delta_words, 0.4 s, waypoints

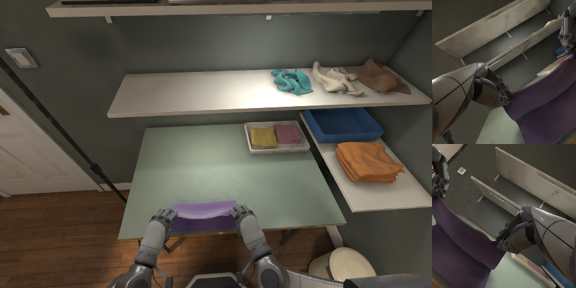R 68 695 256, -26 66 71, -23 -75 62, 0, tips 17 40 135, 26 53 135, 8 54 137, -11 51 132. L -158 695 243, 17 66 73, -14 75 -64, 0, tips 17 -41 136, 25 -57 136, 6 -56 137, -11 -52 132. Base. Camera 1623, 0 76 65, 100 0 0

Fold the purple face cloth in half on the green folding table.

R up 39 away 3 ccw 3t502516494i497491497m499494497r500501500 L up 39 away 2 cw 2t503482494i498508497m500508496r500500500 B500500500
